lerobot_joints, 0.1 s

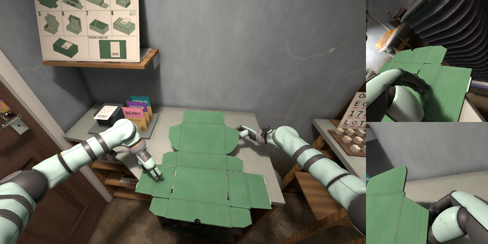R joints 56 39 -45 55 138 -51 19, 629 -121 873, -22 89 -40, 97 16 -16, 3, tips 13 32 105, 18 47 105, 4 47 105. L joints 47 49 -43 86 131 -101 -55, 443 193 815, 0 -2 -100, 50 87 -2, 66, tips 12 0 105, 18 -79 105, 3 -79 106. Torso joints 235. Base. Head 8 34. Camera 148 11 1367, 74 11 -66, 14 -99 -2
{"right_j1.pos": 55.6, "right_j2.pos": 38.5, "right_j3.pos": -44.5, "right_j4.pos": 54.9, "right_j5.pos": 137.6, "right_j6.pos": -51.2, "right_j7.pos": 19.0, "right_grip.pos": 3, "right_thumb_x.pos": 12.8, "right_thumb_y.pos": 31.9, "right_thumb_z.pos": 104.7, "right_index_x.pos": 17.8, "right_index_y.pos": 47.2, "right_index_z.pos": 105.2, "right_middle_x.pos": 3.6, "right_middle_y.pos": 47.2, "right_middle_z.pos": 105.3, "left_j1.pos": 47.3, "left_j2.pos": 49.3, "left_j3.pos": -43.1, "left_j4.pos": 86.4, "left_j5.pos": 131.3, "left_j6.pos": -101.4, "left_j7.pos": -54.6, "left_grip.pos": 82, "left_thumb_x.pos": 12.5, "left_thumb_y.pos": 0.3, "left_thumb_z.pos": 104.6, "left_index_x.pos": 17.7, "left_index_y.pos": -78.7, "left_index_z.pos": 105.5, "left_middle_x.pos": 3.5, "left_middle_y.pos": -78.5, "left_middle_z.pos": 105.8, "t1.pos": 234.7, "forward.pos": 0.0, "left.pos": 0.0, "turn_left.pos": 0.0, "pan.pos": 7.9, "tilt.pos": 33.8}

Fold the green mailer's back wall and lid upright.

{"right_j1.pos": 56.6, "right_j2.pos": 41.8, "right_j3.pos": -45.2, "right_j4.pos": 60.7, "right_j5.pos": 142.7, "right_j6.pos": -57.1, "right_j7.pos": 19.8, "right_grip.pos": 3, "right_thumb_x.pos": 13.0, "right_thumb_y.pos": 31.8, "right_thumb_z.pos": 104.8, "right_index_x.pos": 17.9, "right_index_y.pos": 47.4, "right_index_z.pos": 105.3, "right_middle_x.pos": 3.6, "right_middle_y.pos": 47.7, "right_middle_z.pos": 105.1, "left_j1.pos": 46.7, "left_j2.pos": 48.1, "left_j3.pos": -43.6, "left_j4.pos": 84.5, "left_j5.pos": 130.0, "left_j6.pos": -101.1, "left_j7.pos": -55.7, "left_grip.pos": 64, "left_thumb_x.pos": 13.5, "left_thumb_y.pos": -6.8, "left_thumb_z.pos": 104.6, "left_index_x.pos": 17.6, "left_index_y.pos": -79.2, "left_index_z.pos": 105.3, "left_middle_x.pos": 1.5, "left_middle_y.pos": -83.4, "left_middle_z.pos": 107.1, "t1.pos": 233.8, "forward.pos": 0.0, "left.pos": 0.0, "turn_left.pos": 0.0, "pan.pos": 7.8, "tilt.pos": 33.8}
